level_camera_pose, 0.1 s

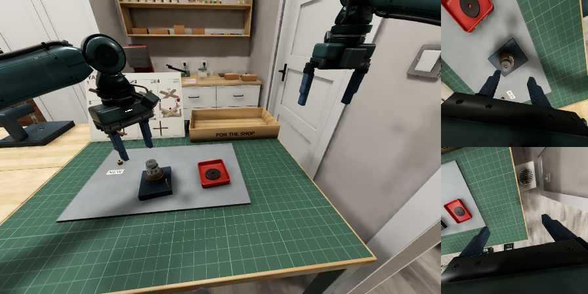R 267 122 412, 0 100 1, 100 0 10, 110. L -213 227 341, 1 100 0, -57 1 -82, 57. Base. Camera 381, 0 54 84, 100 0 0
R567531353500600501600500510110 L447557335501600500443501418057 B500500500

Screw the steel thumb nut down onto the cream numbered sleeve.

R567530353 L440552327501600500443501418090
